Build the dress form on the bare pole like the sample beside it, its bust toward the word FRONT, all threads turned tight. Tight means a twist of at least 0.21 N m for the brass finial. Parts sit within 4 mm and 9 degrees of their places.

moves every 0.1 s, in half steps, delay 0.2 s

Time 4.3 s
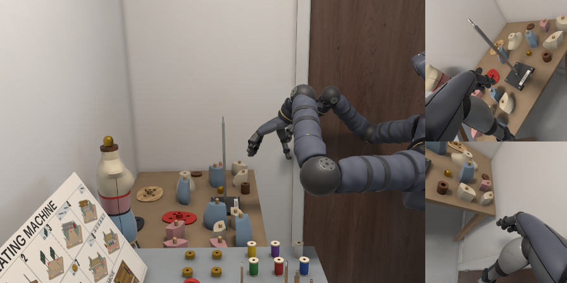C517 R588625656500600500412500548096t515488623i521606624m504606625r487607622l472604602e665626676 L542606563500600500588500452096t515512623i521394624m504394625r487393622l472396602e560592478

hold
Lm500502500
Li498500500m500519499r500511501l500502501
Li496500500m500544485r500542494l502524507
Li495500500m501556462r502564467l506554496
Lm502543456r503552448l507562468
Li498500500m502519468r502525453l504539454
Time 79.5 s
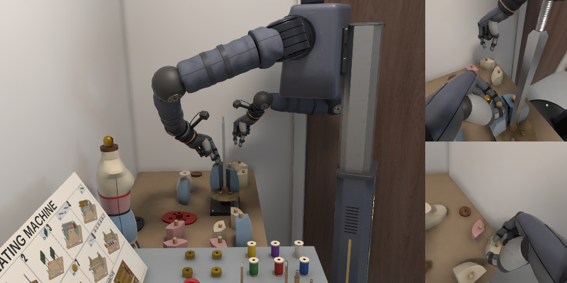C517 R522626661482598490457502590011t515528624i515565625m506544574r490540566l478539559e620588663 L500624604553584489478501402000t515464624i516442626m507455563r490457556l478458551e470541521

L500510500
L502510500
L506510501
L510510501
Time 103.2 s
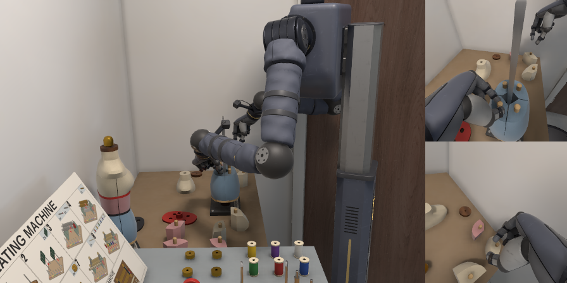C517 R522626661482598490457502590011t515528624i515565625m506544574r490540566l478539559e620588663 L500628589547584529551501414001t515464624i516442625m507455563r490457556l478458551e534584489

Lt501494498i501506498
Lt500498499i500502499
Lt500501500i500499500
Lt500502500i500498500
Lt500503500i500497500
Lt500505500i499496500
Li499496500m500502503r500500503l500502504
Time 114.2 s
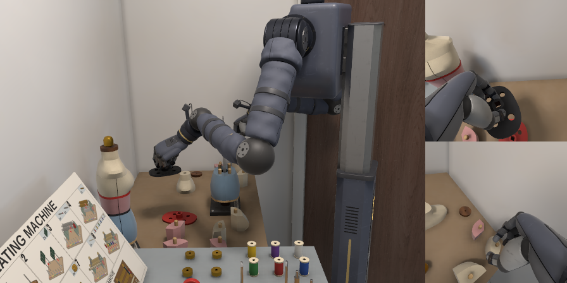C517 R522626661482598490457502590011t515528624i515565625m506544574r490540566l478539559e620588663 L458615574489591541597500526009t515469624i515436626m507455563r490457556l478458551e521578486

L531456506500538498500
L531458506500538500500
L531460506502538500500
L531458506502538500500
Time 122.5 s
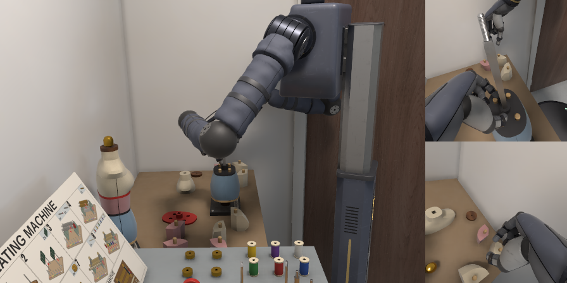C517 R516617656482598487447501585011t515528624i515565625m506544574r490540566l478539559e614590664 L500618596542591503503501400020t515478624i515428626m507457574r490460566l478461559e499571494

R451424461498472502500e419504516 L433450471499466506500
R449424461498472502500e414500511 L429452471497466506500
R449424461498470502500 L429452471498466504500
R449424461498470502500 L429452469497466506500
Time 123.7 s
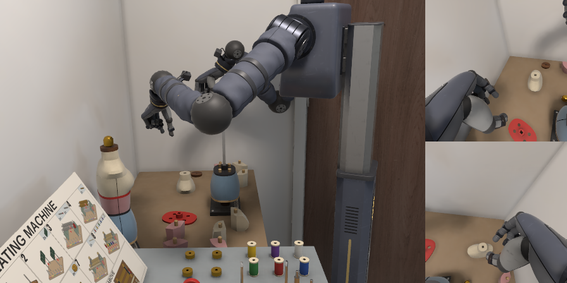C517 R488574634489597477410500544011t515528624i515565625m506544574r490540566l478539559e564584666 L454586577521595523573501431020t515478624i515428626m507457574r490460566l478461559e496550478

L435456473496468503500
L445462477496472503500
L458472482496478501500
L471480488498486502500
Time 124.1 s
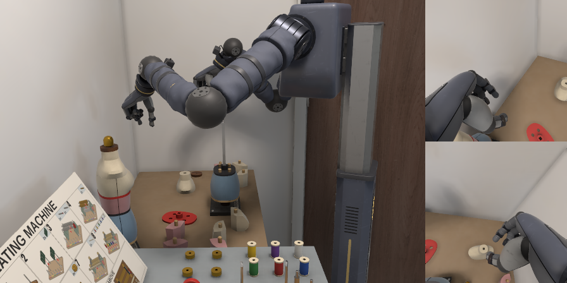C517 R487573634490597477409500543011t515528624i515565625m506544574r490540566l478539559e562584666 L439576571513596524587500451020t515478624i515428626m507457574r490460566l478461559e493548479

L483488494498492502500
L492494497
hold
L502500500500500500500
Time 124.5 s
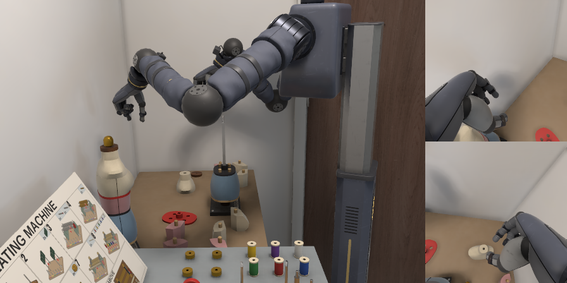C517 R487573634489597477410500543011t515528624i515565625m506544574r490540566l478539559e562584666 L435573570511597523590500457020t515478624i515428626m507457574r490460566l478461559e491547480

hold
hold
B498500497
B494500489
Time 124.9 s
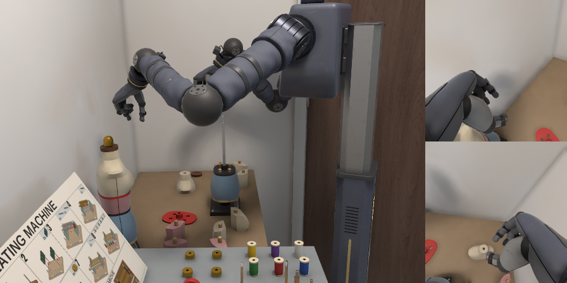C517 R487573634489597477410500543011t515528624i515565625m506544574r490540566l478539559e562584666 L435573570511597523590500457020t515478624i515428626m507457574r490460566l478461559e491547480

B487500477
B480501465
L506496501 B474501454
R508496501500500502500 L506496503 B469501446
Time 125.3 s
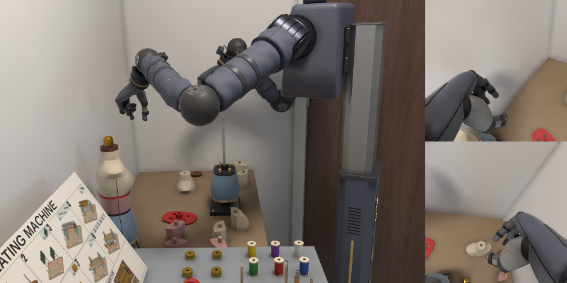C517 R495574638488597478413501549011t515528624i515565625m506544574r490540566l478539559e573584665 L439574577513597522587500451020t515478624i515428626m507457574r490460566l478461559e490547484

B465502439
B461502431
B458503428
R502500498 B457503425
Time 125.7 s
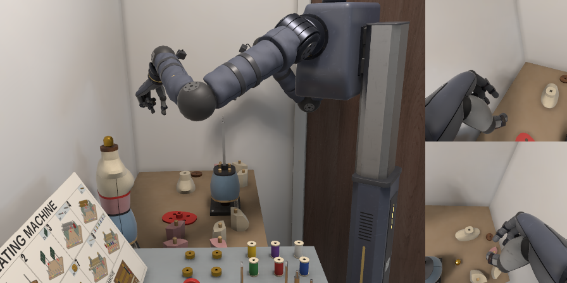C517 R522573646484597480423500564011t515528624i515565625m506544574r490540566l478539559e603584658 L455574598517597520577500436020t515478624i515428626m507457574r490460566l478461559e488547497

B457503425
B458503427
R498500500 L498500500 B460503430
B464503435
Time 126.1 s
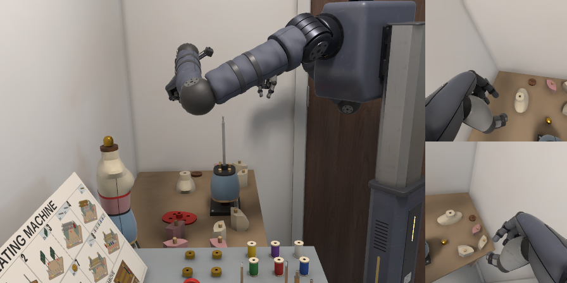C517 R557573649479597485440500580011t515528624i515565625m506544574r490540566l478539559e638584642 L481573617521597515560500420020t515478624i515428626m507457574r490460566l478461559e488547512

B468502444
B472502453
R496500499 B478501463
L496502498 B485501473
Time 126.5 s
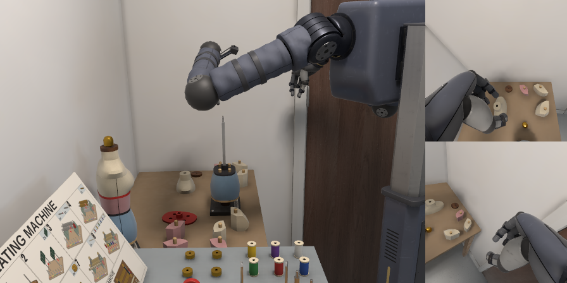C517 R584573646477597489455500589011t515528624i515565625m506544574r490540566l478539559e662584625 L503573628523597511545500411020t515478624i515428626m507457574r490460566l478461559e491547523

B491501484
R494502503 B497501494
B500501505
B501501514
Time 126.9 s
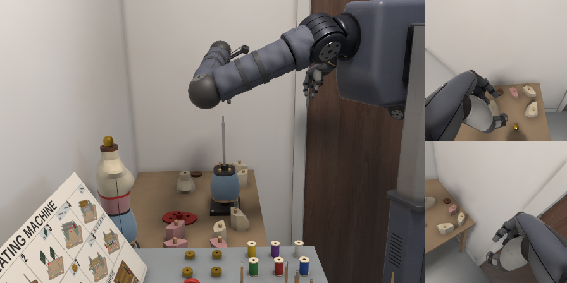C517 R591573643476597490460500592011t515528624i515565625m506544574r490540566l478539559e668584618 L509573630523597510540500408020t515478624i515428626m507457574r490460566l478461559e493547526

L498500498 B500501523
B500501532
L499498496 B500501540
R498500498 B500501548
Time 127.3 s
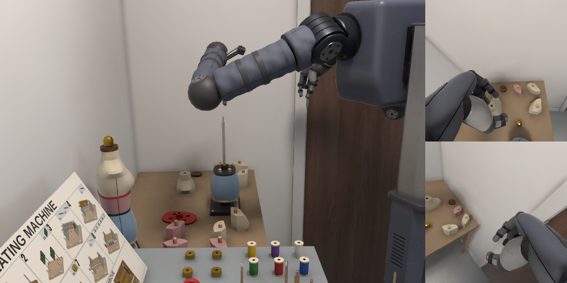C517 R583573641477597488454500589011t515528624i515565625m506544574r490540566l478539559e662584621 L503573622523597512546500411020t515478624i515428626m507457574r490460566l478461559e493547517

L498500500 B500501555
B500501561
L501500496 B500501566
R500498498 B499501571
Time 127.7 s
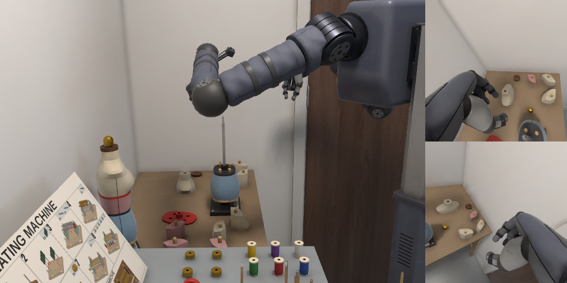C517 R566574633479597485440500580011t515528624i515565625m506544574r490540566l478539559e647584626 L489573600521597515560500420020t515478624i515428626m507457574r490460566l478461559e498547495

R500498498500498500500 B499501575
B500501579
B500501581
B499501581
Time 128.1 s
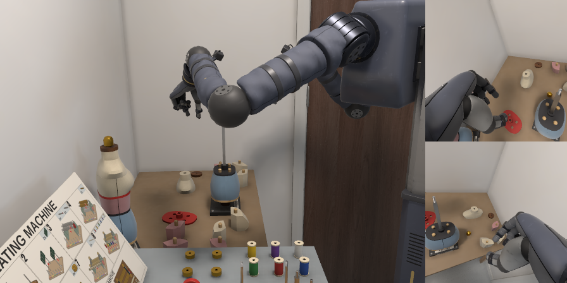C517 R545573616484597480423500564011t515528624i515565625m506544574r490540566l478539559e626584628 L478573567517597520577500436020t515478624i515428626m507457574r490460566l478461559e510547466

B499501580
B499501580
B499501578
B499501575
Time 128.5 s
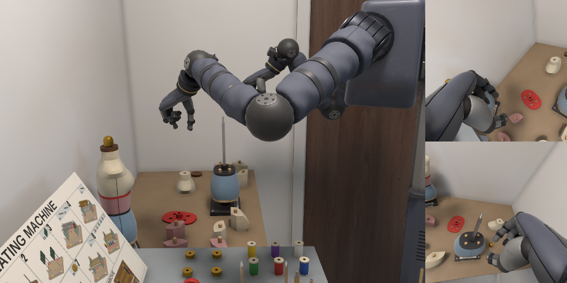C517 R527573593489597477410500543011t515528624i515565625m506544574r490540566l478539559e603584625 L475573530511597523590500456020t515478624i515428626m507457574r490460566l478461559e531547440

B499501572
B499501567
B499501561
B499501554
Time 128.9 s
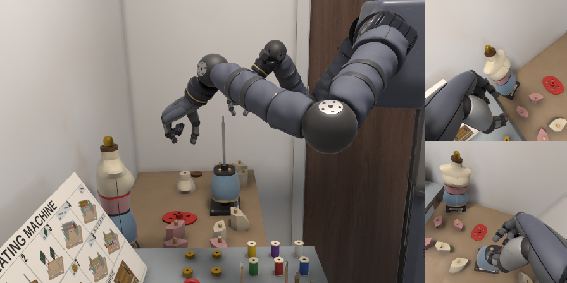C517 R517573570495597475402500522011t515528624i515565625m506544574r490540566l478539559e583584618 L479574496506597525597500477020t515478624i515428626m507457574r490460566l478461559e554547421

B499501547
B499501540
L499500504 B499501532
R502500502 B499501524
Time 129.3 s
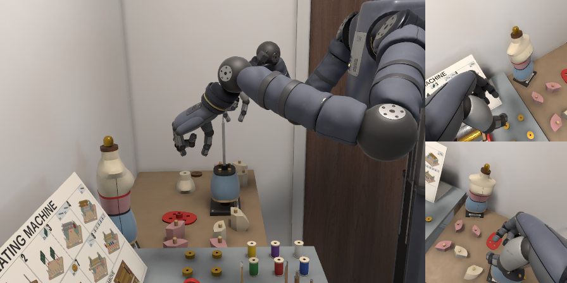C517 R513573553498597474400500507011t515528624i515565625m506544574r490540566l478539559e572584610 L487573475502597526600500492020t515478624i515428626m507457574r490460566l478461559e572547411

B499501515
R499500504500502500500 L498498504 B500501507
hold
hold
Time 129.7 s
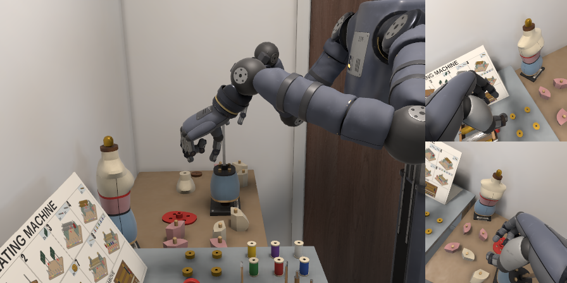C517 R512573547499597475400500502011t515528624i515565625m506544574r490540566l478539559e568584607 L490573468501597526600500497020t515478624i515428626m507457574r490460566l478461559e578547409

L500500500
hold
hold
R500502500 L500502500 B500500500
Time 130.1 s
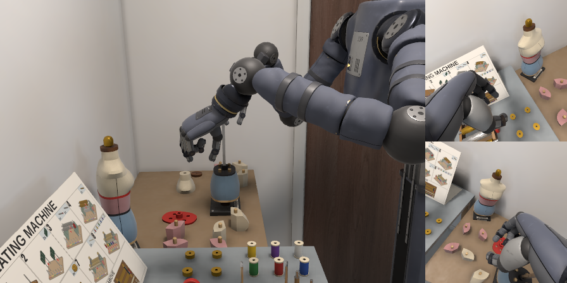C517 R512573548499597474400500503011t515528624i515565625m506544574r490540566l478539559e568584608 L490573468501597526600500497020t515478624i515428626m507457574r490460566l478461559e578547409

R500512500e500512500 L500512500e500512500
R500528500e500528500 L500528502e500528500
R500540500e502540500 L500540500e500540500
R500548500e506544503 L500548500e502544500
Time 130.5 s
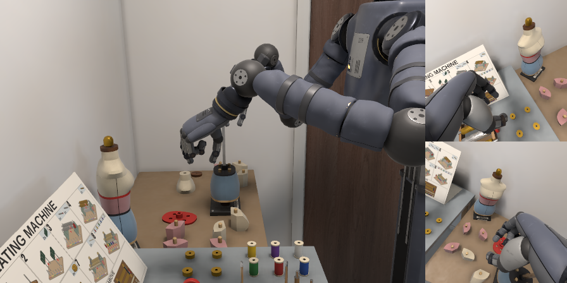C517 R512577548499597474400500503011t515528624i515565625m506544574r490540566l478539559e568587608 L490577468501597526600500497020t515478624i515428626m507457574r490460566l478461559e578550409

R500548500e506544503 L500548500e502542500
R500542502e502540500 L500542500e500540500
R500538502e498538500 L500538500e500538500
R500540500e500540500 L500540500e500540500
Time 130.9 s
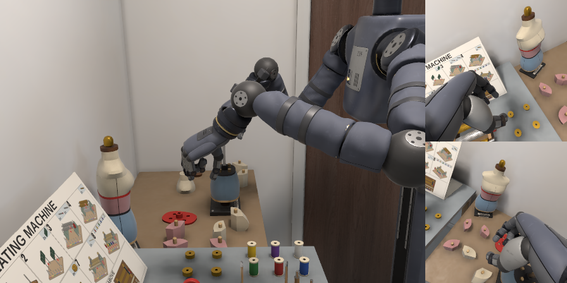C517 R512587548499597474400500503011t515528624i515565625m506544574r490540566l478539559e569596608 L490587468501597526600500497020t515478624i515428626m507457574r490460566l478461559e578559409

R500540500e500540500 L500538500e500540500
R502538500e500540500 L500538500e500540500
R502538500e500540500 L502540500e500540500
R500538500e498540500 L502540500e500540500
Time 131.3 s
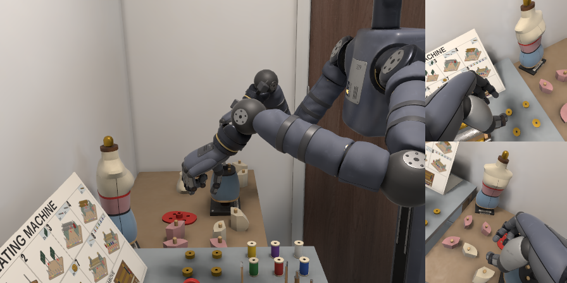C517 R512596548499597474400500503011t515528624i515565625m506544574r490540566l478539559e569605608 L490596468501597526600500497020t515478624i515428626m507457574r490460566l478461559e578568409

R500534500e494538497 L500534500e498538500
R500524500e490532497 L500522500e496534499
Re492516497 L500510500
hold
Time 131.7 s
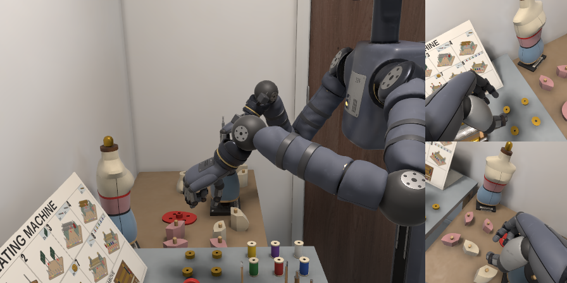C517 R512603548499597474400500503011t515528624i515565625m506544574r490540566l478539559e568613608 L490603468501597526600500497020t515478624i515428626m507457574r490460566l478461559e578577409

hold
hold
hold
R482516502496504499500t500498500i500502500
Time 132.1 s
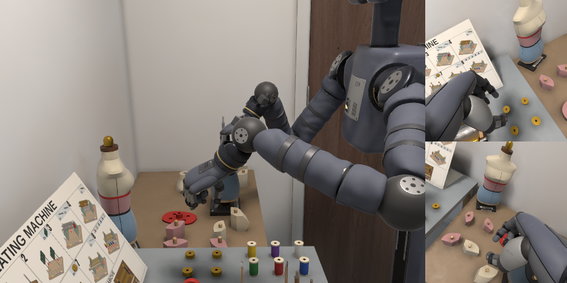C517 R512603548499597474400500503011t515528624i515565625m506544574r490540566l478539559e568614607 L490603468501597526600500497020t515478624i515428626m507457574r490460566l478461559e578577409

R461530503492510501500
R443544505490516501500
R429552507486518502500
R421558506486520502500e512508498
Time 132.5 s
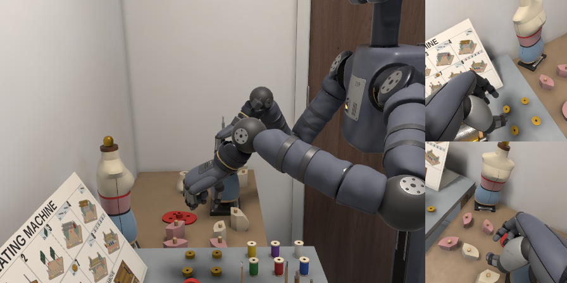C517 R504609548498595470400500509014t515527624i515567625m506544574r490540566l478539559e570615607 L490603468501597526600500497020t515478624i515428626m507457574r490460566l478461559e578577409

R419560506485522504500e498496512
R418558508483522506500e495496507
R420558508483520506500e497500494
R423558504485520506500e488494498
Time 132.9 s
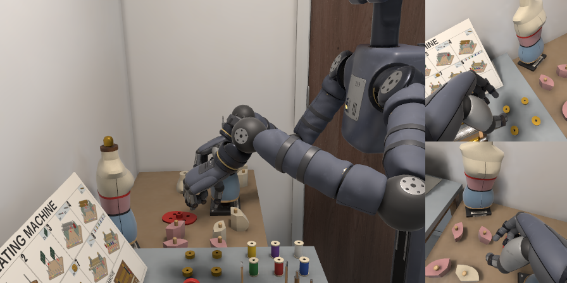C517 R486621549490591460403500524014t515526624i515567625m506544574r490540566l478539559e571615608 L490603468501597526600500497020t515478624i515428626m507457574r490460566l478461559e578577409

R427556503487520506500e482490498
R441552500489518505500e484490500
R458546497489514505500e488494496
R476536495491510505500e497498496
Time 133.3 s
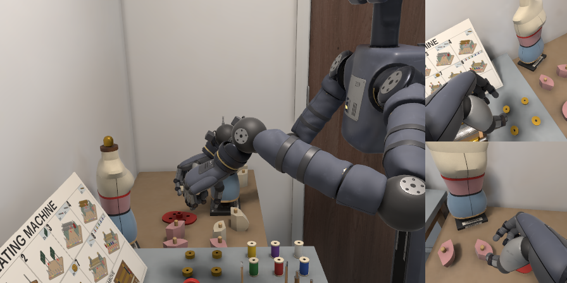C517 R471634549482586453407501538014t515526624i515567625m506544574r490540566l478539559e567613607 L490603468501597526600500497020t515478624i515428626m507457574r490460566l478461559e578577409

R491526493496508503500e500500498
R497514496
hold
hold
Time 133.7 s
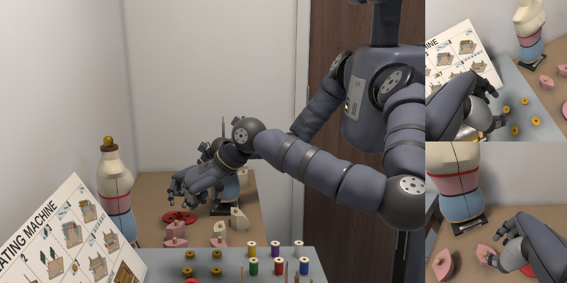C517 R467640548477584451410500543014t515526624i515567625m506544574r490540566l478539559e567613607 L490603468501597526600500497020t515478624i515428626m507457574r490460566l478461559e578577409

hold
R497520494
R494540487t501502500i500498500
R492548483t501505499i500497499m500500499
R492544485t500502500i499499500m499500500
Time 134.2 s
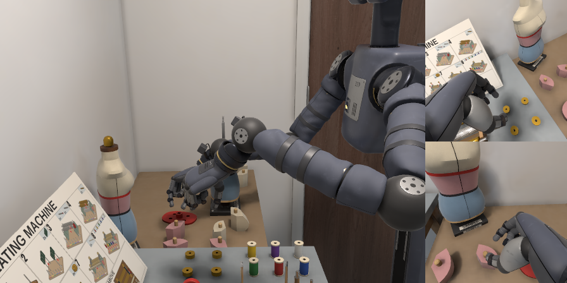C517 R467643547477584451410500543014t515526624i515567625m506544574r490540566l478539559e567614605 L490603468501597526600500497020t515478624i515428626m507457574r490460566l478461559e578577409

R495536489t500504499i500497499m500500499
R497524492t501507499i501494499m500500497r500500497l501500498
R499512496t500501500i501500500m501500500r500499500l501500500
Rt500503500i500497500m500500499r500500499l500500499
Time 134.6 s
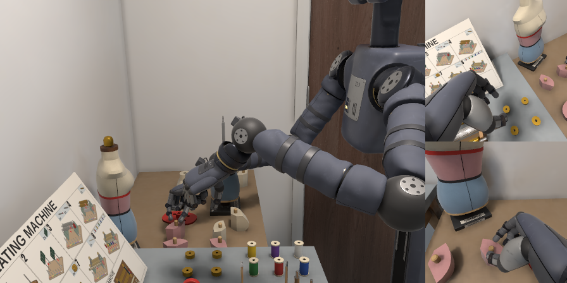C517 R465652544477584451410500543009t515530624i515564625m506544574r490540566l478539559e567614601 L490603468501597526600500497020t515478624i515428626m507457574r490460566l478461559e578577409

Rt499495501i499504501m500500502r500500502l500500501
Rt499501501i499500501l500500501
Rt500503501i500498501
hold
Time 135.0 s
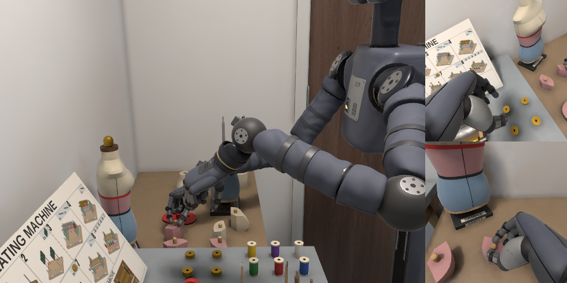C517 R465652544477584451410500543007t515532624i516563625m507544573r490540565l479539559e567614601 L490603468501597526600500497020t515478624i515428626m507457574r490460566l478461559e578577409

Rt500506500i500495500
Rt500506500i501494500
Rt500501500i501496500
Rt501505498i501495498r500500499
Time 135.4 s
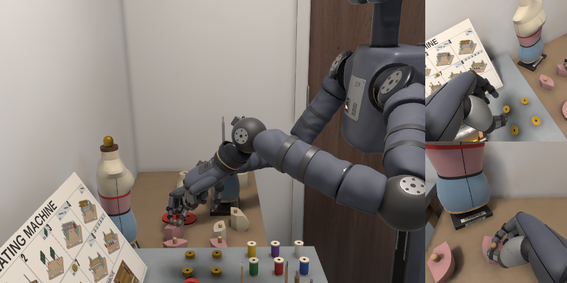C517 R465652544477584451410500543001t515536625i515560626m507544574r490540566l479539559e567614601 L490603468501597526600500497020t515478624i515428626m507457574r490460566l478461559e578577409

Rt501509496i501491496m500500497r500500497l500500497
Rt501511496l501500497
Ri501491497m500500497r500500497
Rm500500497r500500497l501501498
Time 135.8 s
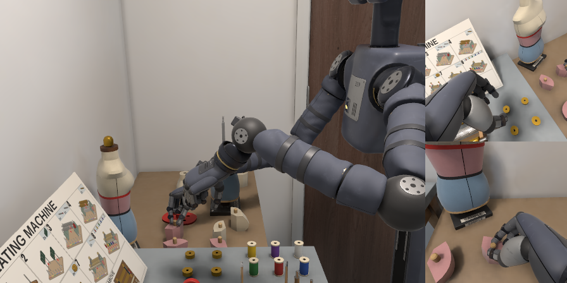C517 R465653544477584451410500543000t515536624i516559625m507544573r490540564l479539558e567614601 L490603468501597526600500497020t515478624i515428626m507457574r490460566l478461559e578577409

Rm500500497l500500498
Rm500500497r500500497l500500498
R500494500m500500497r500500497l500500498
R500476500
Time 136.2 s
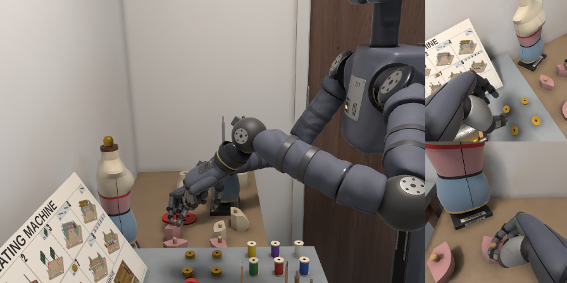C517 R465653544477584451410500543000t515537624i516559625m507544569r490540561l479540555e567614601 L490603468501597526600500497020t515478624i515428626m507457574r490460566l478461559e578577409

R500452502m500500497r500501497l500501498
R497426510500498500500e483484522
R492408515500496500500m500500497l500501498e469472536
R489402521500494500500e465466540
